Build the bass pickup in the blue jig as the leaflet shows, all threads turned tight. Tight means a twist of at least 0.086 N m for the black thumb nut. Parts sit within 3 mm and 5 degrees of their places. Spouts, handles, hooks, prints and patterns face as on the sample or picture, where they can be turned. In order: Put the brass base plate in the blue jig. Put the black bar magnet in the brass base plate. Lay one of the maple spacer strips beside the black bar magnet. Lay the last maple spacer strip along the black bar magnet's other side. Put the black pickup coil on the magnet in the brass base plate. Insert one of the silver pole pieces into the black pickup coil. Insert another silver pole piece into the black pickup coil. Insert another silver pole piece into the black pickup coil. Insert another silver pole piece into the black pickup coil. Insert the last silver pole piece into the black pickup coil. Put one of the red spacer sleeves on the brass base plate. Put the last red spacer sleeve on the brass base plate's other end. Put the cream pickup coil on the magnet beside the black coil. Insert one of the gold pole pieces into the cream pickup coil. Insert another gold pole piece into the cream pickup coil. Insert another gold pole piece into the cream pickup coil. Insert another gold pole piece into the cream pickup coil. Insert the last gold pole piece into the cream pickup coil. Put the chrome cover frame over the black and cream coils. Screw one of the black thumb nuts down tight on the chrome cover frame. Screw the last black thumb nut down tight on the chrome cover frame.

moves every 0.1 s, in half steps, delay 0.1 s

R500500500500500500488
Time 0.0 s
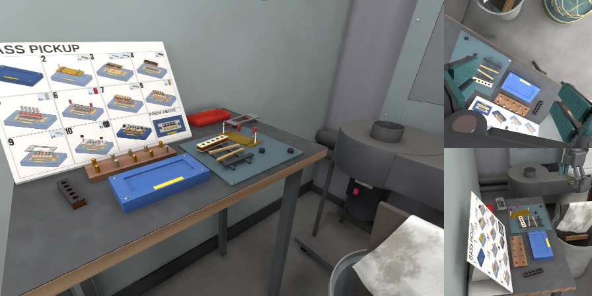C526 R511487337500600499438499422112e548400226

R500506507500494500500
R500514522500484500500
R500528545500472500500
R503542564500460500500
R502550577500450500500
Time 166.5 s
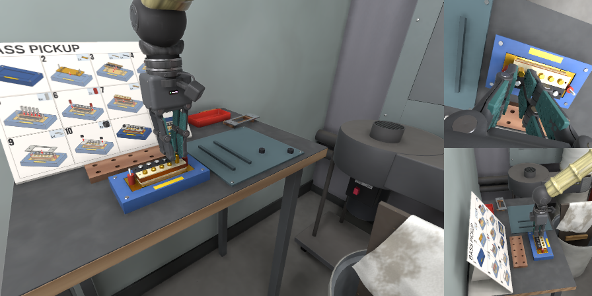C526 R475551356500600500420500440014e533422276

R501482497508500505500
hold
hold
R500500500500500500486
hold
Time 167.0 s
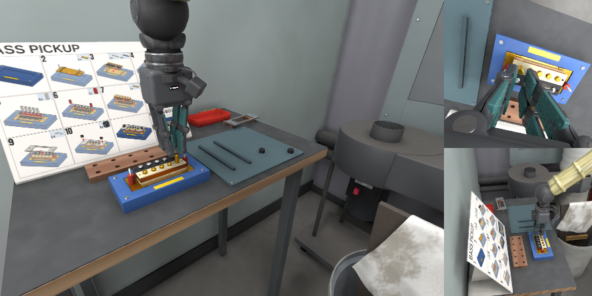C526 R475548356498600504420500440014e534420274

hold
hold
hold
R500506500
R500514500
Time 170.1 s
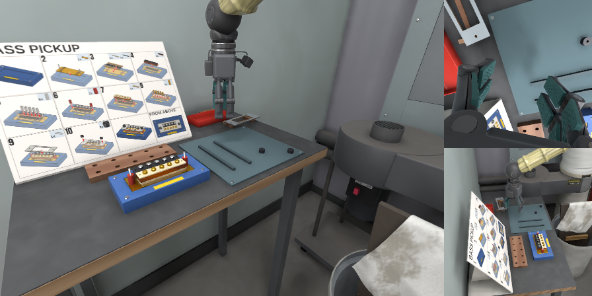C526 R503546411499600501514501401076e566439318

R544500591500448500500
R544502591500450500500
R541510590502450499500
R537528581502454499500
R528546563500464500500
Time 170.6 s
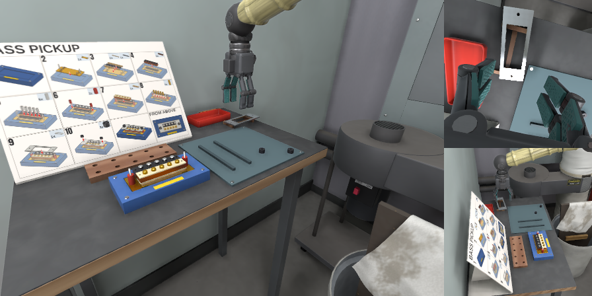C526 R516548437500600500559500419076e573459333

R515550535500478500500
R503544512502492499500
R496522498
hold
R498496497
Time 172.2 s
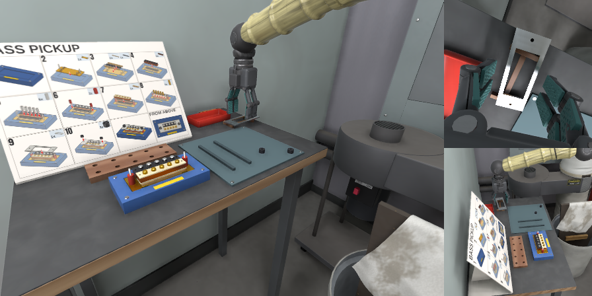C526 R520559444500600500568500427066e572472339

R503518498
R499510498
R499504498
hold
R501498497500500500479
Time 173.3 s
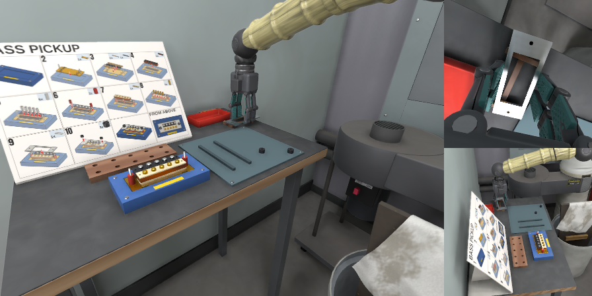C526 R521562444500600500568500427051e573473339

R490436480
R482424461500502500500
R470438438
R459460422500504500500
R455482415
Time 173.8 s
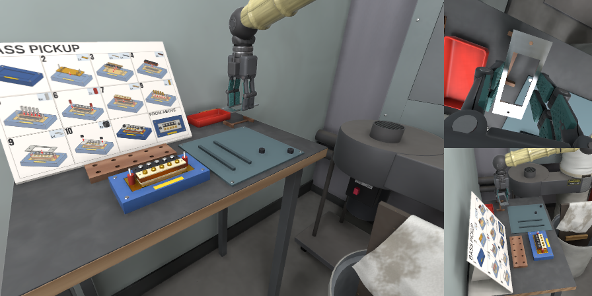C526 R517548436500600500568500427051e574461334

R455492410499502498500
R455498410499504498500
R453498411
R453498411500502500500
R454498409498504501500
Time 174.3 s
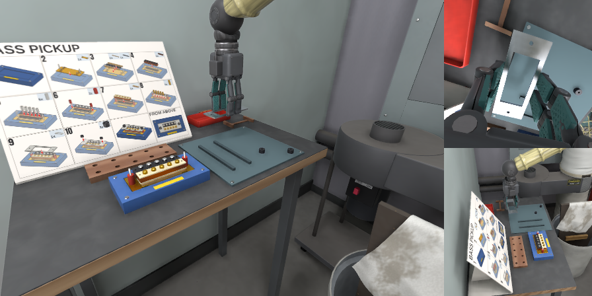C526 R503546412500600501566500425051e573444323

R453498411498504501500
R453498411
R453500411500502500500
R452498410500504500500
R453498411
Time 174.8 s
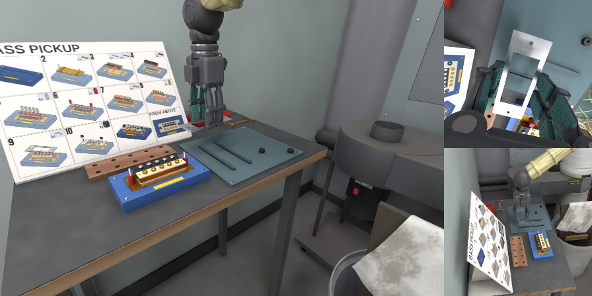C526 R490546388500600501564501423051e567433312

R453498411498502501500
R453498411498504501500
R454500413
R454502413499502498500
R456504419499502498500
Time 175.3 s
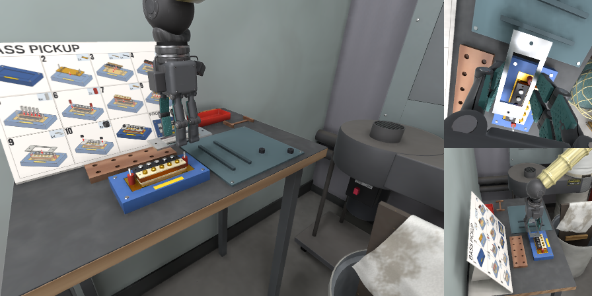C526 R477546363500600501561501421051e559425301

R468512442500502500500
R483516466
R495512484
R498502497
hold
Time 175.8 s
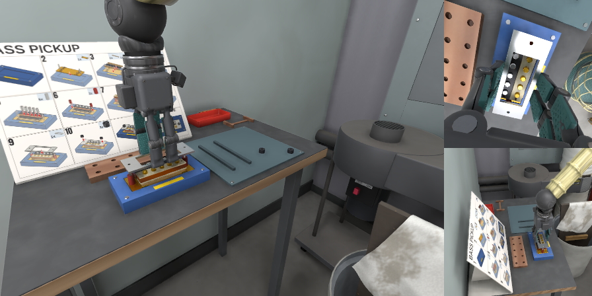C526 R469549350500600501560500420051e553423295

hold
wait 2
R501500502
hold
R503500501
hold
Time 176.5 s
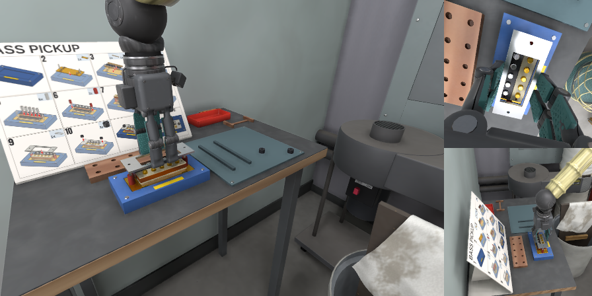C526 R469549350500600500560500420051e553423295

hold
hold
R497500499
R496502498500502500500
R496504498
R497506499
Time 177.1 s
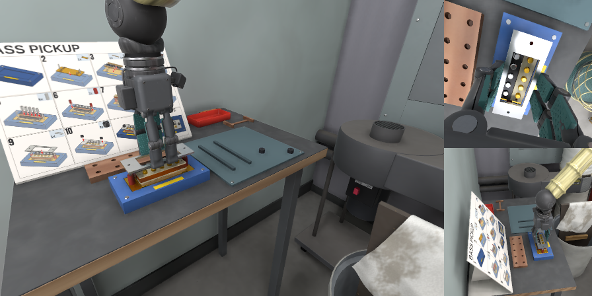C526 R469550350500600500560500420051e552423295

R500506500
R500508500
R500508500
R500508500
R502508499
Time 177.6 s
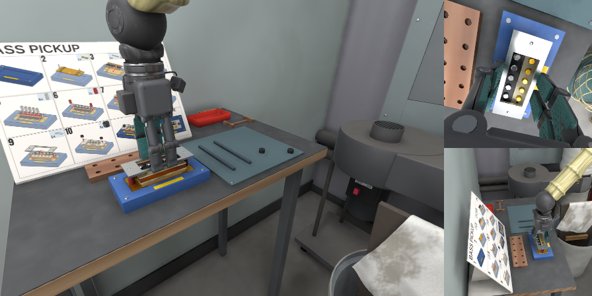C526 R469552350500600500560500420051e551424296

R501508497
R499508498
R499506498
R500504500
hold
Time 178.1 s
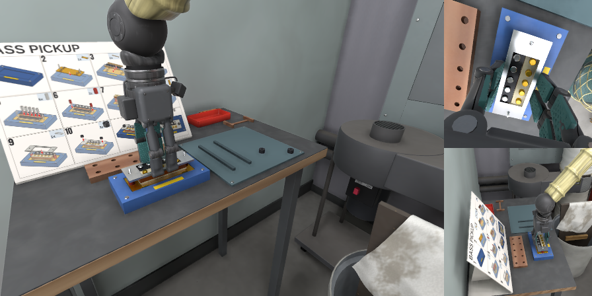C526 R469554350500600500560500420051e551425296

hold
R500502500500500500510
R500502500500500500507
hold
hold
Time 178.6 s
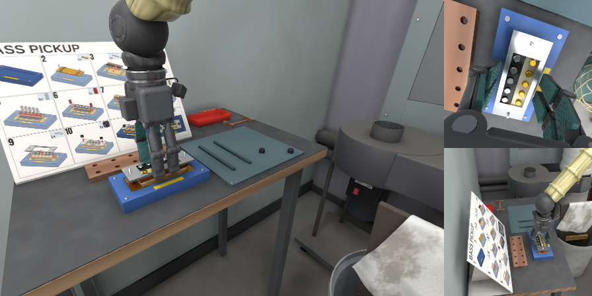C526 R469554350500600500560500420058e551426297

hold
R500484500
R503466501
R525458513500486500500
R557464530500470500477e561486518
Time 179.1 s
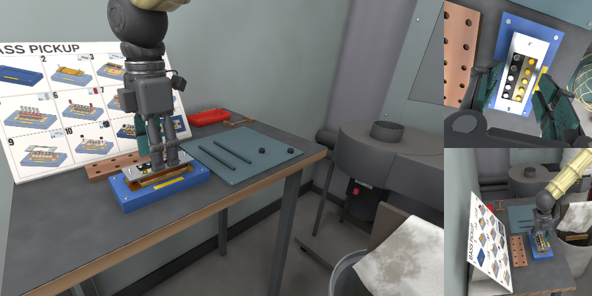C526 R470550350500600500561500421058e552424296

R581478545500460500500
R590492552499454498500
R590496552499452498500
R590498552500452500500
R592498551500454500500
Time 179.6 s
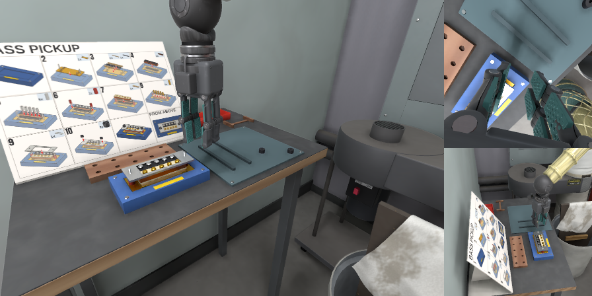C526 R492545363500600500587500452035e575423305

R592500551501454497500
R590502552501454497500
R590504552500452500500
R587518547500456500500
R576536541499462498500
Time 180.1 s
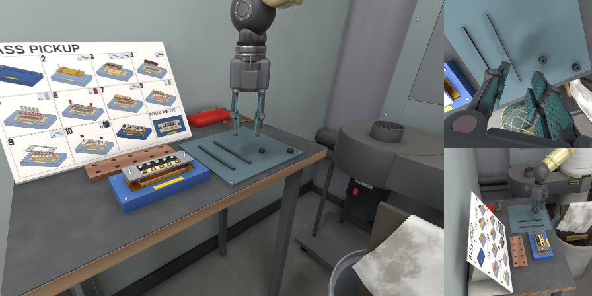C526 R518546378499600500600501495035e602430315

R549546528501474497500
R521546515502486499500
R506530501
R501510497
hold
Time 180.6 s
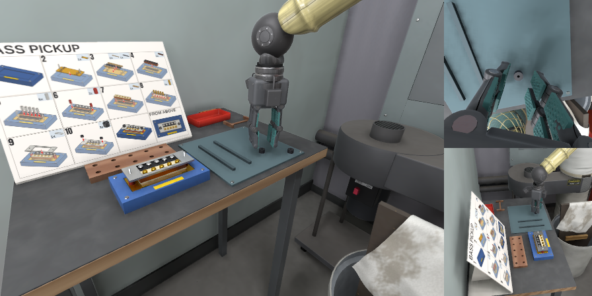C526 R527557383500600500599500512035e611438321

hold
hold
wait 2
R498498497
hold
hold
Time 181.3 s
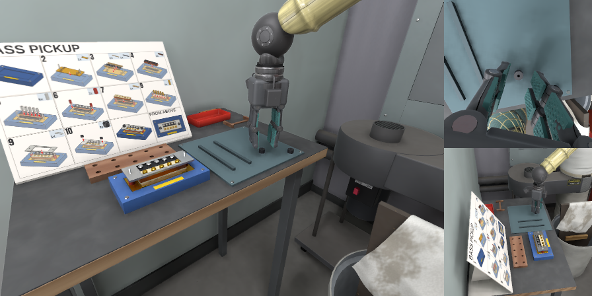C526 R527557383500600500599500511035e611437321

hold
R499508503500500500494
R500520504
R499524503
R500522500
R499512498
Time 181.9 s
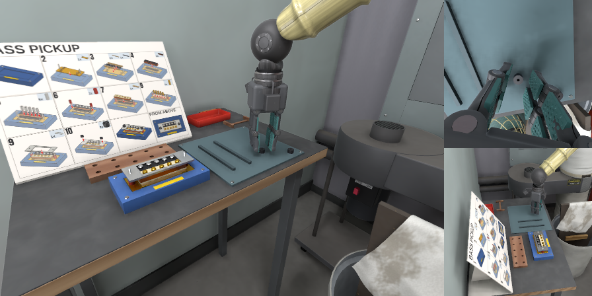C526 R527560383500600500599500511029e610439322

R499504498500500500478
hold
hold
hold
R502496499
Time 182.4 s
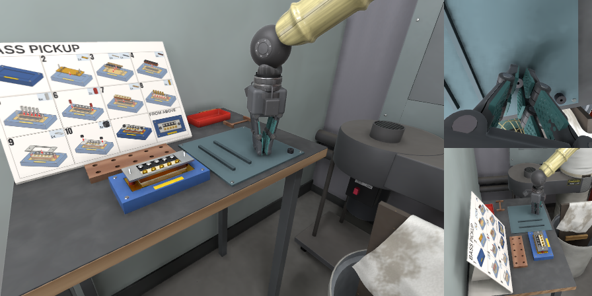C526 R527562383500600500599500511010e609440323

R501480497500500500497
R495460496500498500497
R481436489500490500497
R465424479500482500497
R442436468500470500497
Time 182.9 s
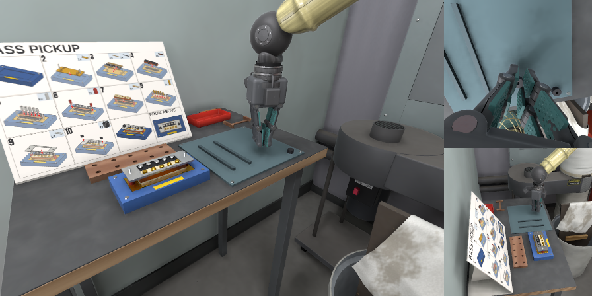C526 R526554382500600500599500515010e611437321

R423462457499458498497
R411484453499452498497
R408496452500450500497
R408500449500450500497
R408502449500452500497
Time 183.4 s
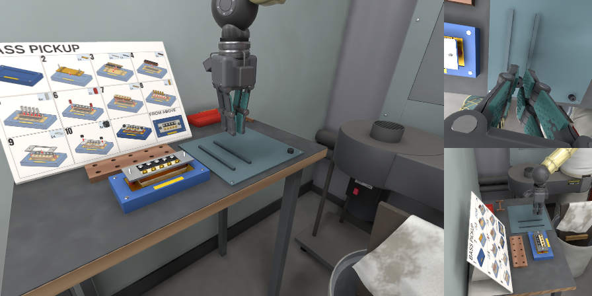C526 R505544372500600500586500551010e601435320

R412504452498452501497
R420506456498456501497
R441512467499468503497
R464516480501482502497
R485510491501492502497
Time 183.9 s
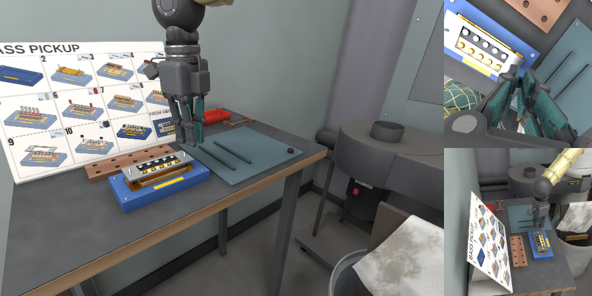C526 R483546360501600500558500581010e585438321

R496502498498498501497
R502500499498500501497
R500500500500500500497
R500500500500500500497
R502500499500500500497
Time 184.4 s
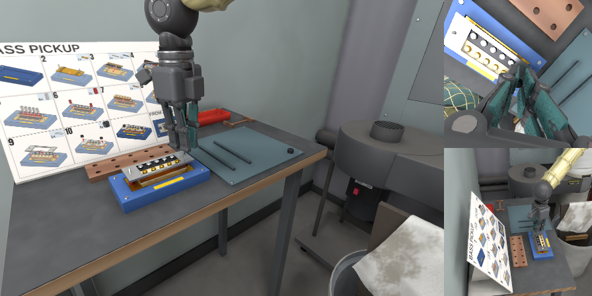C526 R481547359500600500555500584010e584439322

R503502501500500500497
R500506500500500500497
R499508498500500500497
R499508498500500500497
R502506499500500500497
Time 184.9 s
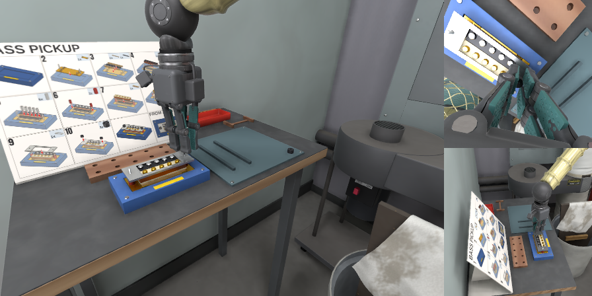C526 R481549359500600500555500584010e583440322

R502508499500500500497
R502510499500500500497
R500512500500500500497
R500508500500500500497
R502504499500500500497
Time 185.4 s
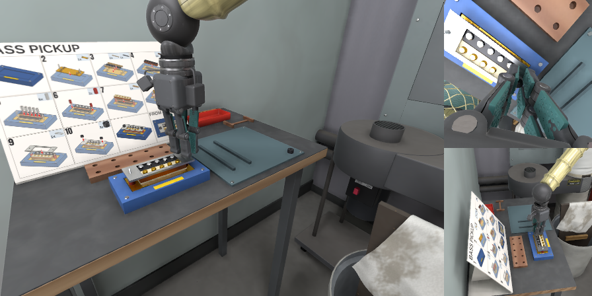C526 R481551359500600500555500584010e583441323

R500504500500500500497
R502504499500500500497
R502504499502500499497
R500504500502500499497
R500504500500508500497
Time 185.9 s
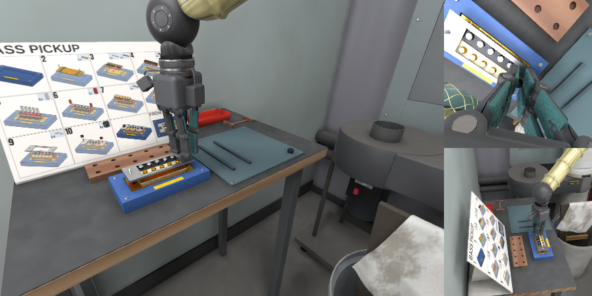C526 R481551359500600501555500584010e583440323

R502504499500548500497
R502504499500590500497e472470471
R502504499500612500497
R502506499500618500497
R500506500502618499497
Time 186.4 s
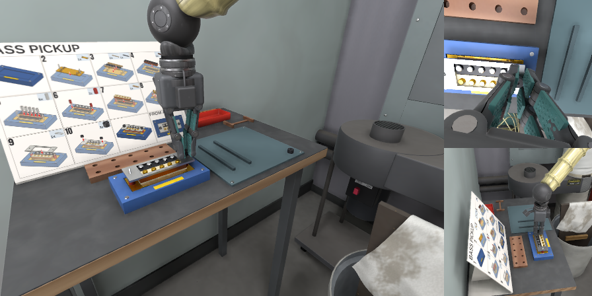C526 R481551359499600500595501531010e578435317

R500506500502620499497
R500506500502620499497
R500504500502620499497
R500504500502618499497
R500504500502618499497
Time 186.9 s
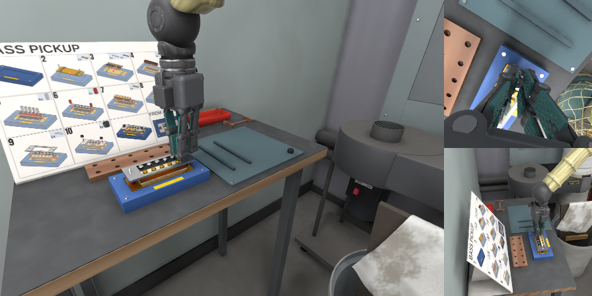C526 R481551359499600500569500428010e563425302

R500504500502620499500
R500504500502618499497
R500504500502618499497
R500504500502618499500
R500504500502620499497
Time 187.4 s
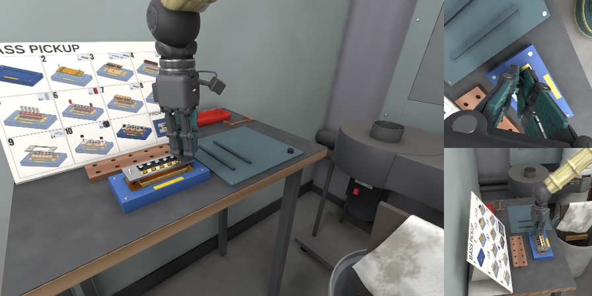C526 R481551359500600500465499406010e545421286

R501504502502620499497e419514433
R501504502502618499497
R501504502502618499497
R501504502503618501497
R501504502502618499497
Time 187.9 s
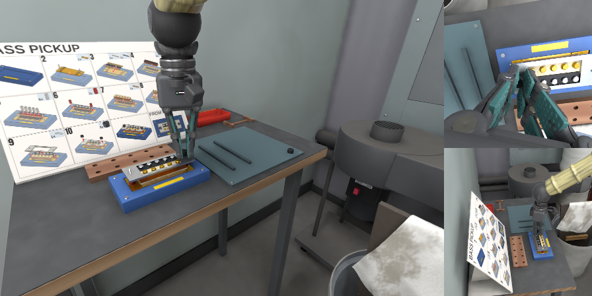C526 R481551359499600499400499490010e525424270

R501504502502620499500e425542446
R502504503502618499497
R501504502502606499497
R501502502502594499497
R501502502502578499510
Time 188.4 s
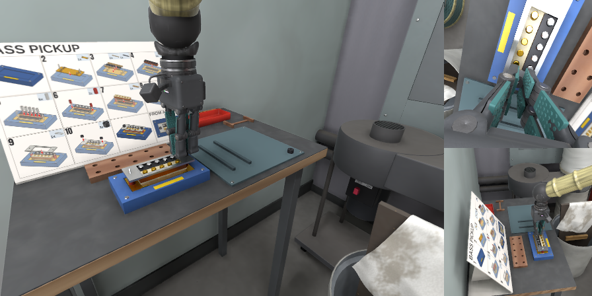C526 R481552359499600500443500582010e508434257

R501502502502544499500e485514491
hold
R501500502
R499498498500486500500
R499498498500440500500
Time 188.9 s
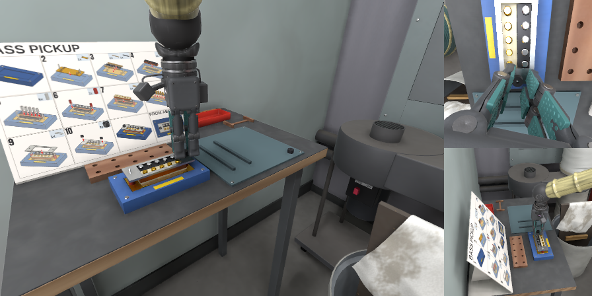C526 R482552359500600500466500594020e504437254

R501496502502400499500
R503496501500386500500
R499498498499384498500
R497500499499384498500e558468546
R499498498499382498500
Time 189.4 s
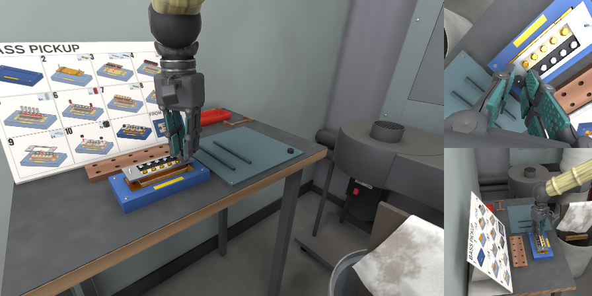C526 R481552359500600500403500526020e517428264

R499498498500384500500
R500498500500384500500
R500500500500384500500
R499500498499384498500
R501500497499382498500
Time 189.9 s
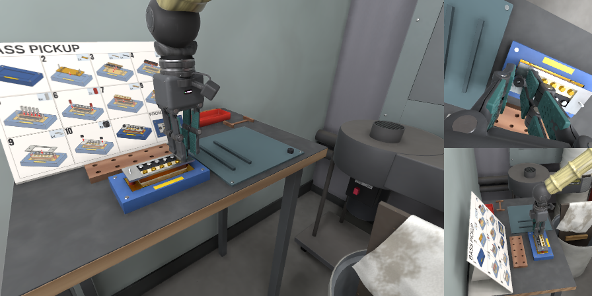C526 R481551359500600500434500425020e536421278

R501500497499384498500
R501500497498384501500e565506558
R499500498498384501500
R500500500499384498500
R500500500499384498500
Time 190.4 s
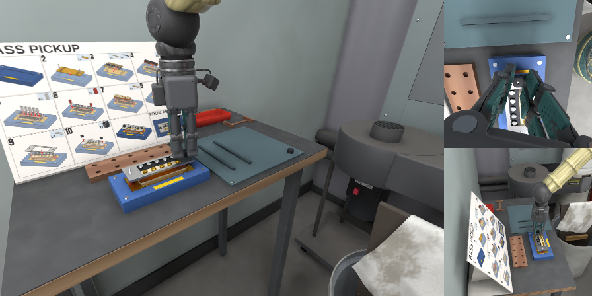C526 R481551359500600500539500408020e555422295

R502500499500384500500
R502500499498384501500
R500500500497382499500
R500500500499382498500
R499500498500384500500
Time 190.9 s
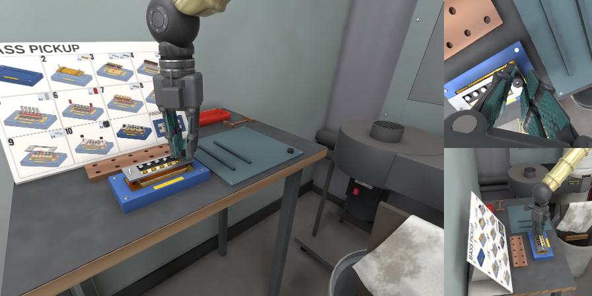C526 R481551359500600500600500495020e572430311

R501498497500384500500
R500498500497386499500
R500500500497400499480
R500500500500440500500
R501498497500480500500
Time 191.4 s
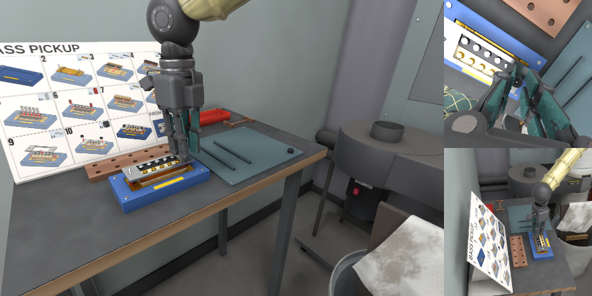C526 R481551359500600500558500582013e584442324

hold
R500498500500512500500
R500498500500552500500
R500498500500594500500
R502498499502614499500
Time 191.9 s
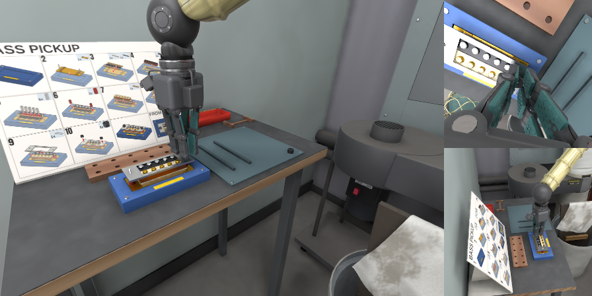C526 R481551359500600499575501567011e583441323

R502498499502618499500
R502498499502618499500
R500498500502620499500
R500498500503620498500
R500498500503618498500
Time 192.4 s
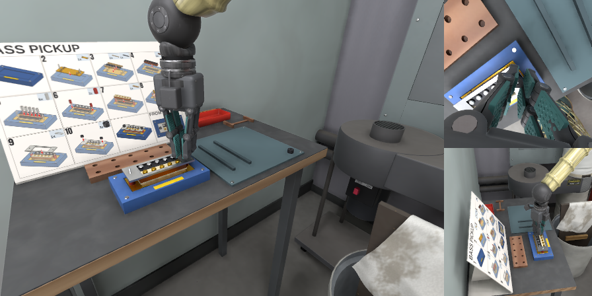C526 R481551359499600499593501462011e571429310

R500498500502616499500
R500498500502616499500
R500498500502618499500
R500498500502618499500
R500498500502618499500
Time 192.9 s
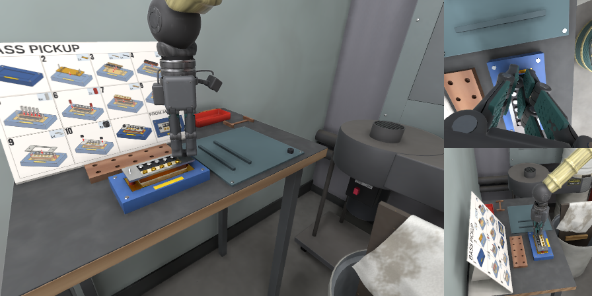C526 R481551359499600499506499400011e554422294

R500498500502616499500
R500498500502616499500
R501498502502616499500
R501498502502616499500
R501498502502616499500
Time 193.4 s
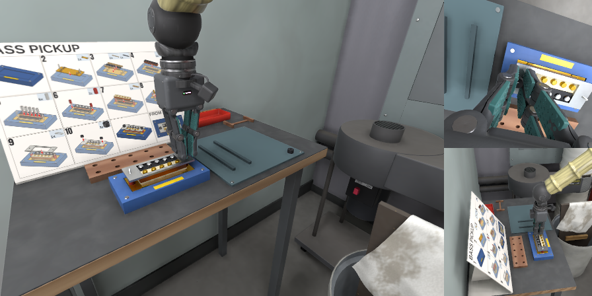C526 R481552359499600500413499451011e535422278

R501498502502616499500
R503498501502616499500e425534441
R503498501502616499500
R503498501502616499500
R503500501500616500500
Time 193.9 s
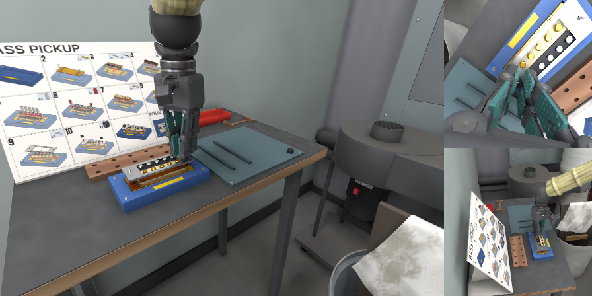C526 R481552359499600500418500557011e516429263

R503500501500608500500
R503498501502566499500e461530473
R503498501501522497500
hold
hold
